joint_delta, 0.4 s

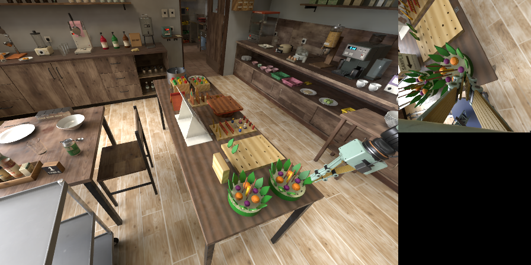R joints 5 48 101 33 49 -50, 772 74 103, -15 42 -89, 30 -84 -45, 4. Torso joints 153. Base. Camera 48 260 788, 62 45 -64, 59 -80 0

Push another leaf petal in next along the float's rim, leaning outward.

R500514500507488490501 B500500500
